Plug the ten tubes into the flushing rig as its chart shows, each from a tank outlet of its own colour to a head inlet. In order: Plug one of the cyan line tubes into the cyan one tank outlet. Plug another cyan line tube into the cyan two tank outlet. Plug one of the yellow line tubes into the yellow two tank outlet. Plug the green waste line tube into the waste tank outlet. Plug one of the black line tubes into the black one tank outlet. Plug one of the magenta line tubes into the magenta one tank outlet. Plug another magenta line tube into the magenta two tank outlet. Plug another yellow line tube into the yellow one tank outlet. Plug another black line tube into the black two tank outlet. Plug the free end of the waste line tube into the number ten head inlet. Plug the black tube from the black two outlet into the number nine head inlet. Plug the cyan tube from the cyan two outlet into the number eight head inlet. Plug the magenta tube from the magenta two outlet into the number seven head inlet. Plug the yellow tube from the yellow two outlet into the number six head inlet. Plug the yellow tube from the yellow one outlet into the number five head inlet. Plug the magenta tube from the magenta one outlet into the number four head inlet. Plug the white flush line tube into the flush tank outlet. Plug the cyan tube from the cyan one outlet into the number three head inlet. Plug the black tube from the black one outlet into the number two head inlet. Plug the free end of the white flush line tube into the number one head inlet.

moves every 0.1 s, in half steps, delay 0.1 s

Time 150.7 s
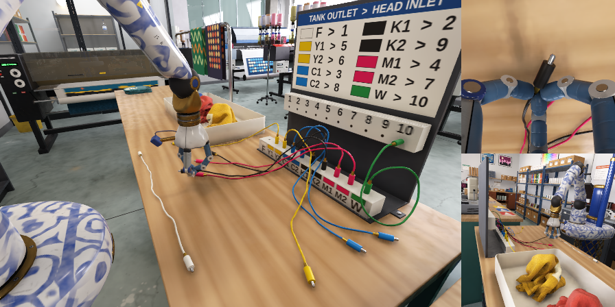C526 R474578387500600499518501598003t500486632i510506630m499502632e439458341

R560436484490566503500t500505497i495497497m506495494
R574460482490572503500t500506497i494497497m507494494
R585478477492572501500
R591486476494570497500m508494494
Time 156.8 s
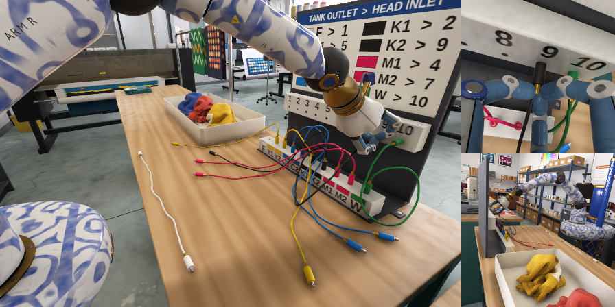C526 R584553371567568529529512405002t500488632i509506631m499503632e470477334

hold
R508496501t500506497i494496496
R500496498t500502498i497498497m502496496
R492496495t500497499i503502500m491503499
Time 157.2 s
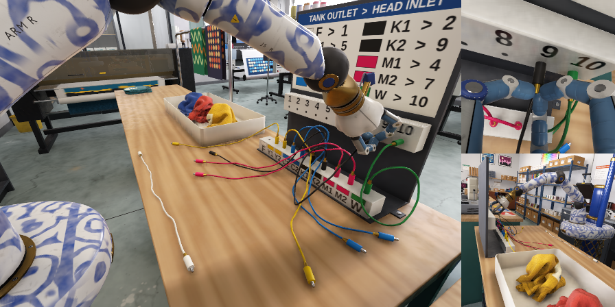C526 R584553371567568529529512405002t500487632i510505631m499503632e470476334

R487494493t500493500i507504501m485507500
R479486490i507504502m484507501
R471474487502502502500
R454468475509506509500m496502500
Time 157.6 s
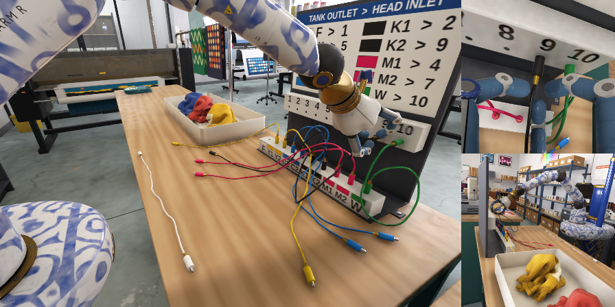C526 R581551369568567529529512405021t500481632i516509632m484509632e468473332

R442464461518512516500i501501500
R441476451529522527500m501500500
R445496448538528538500
R448506446542532543500
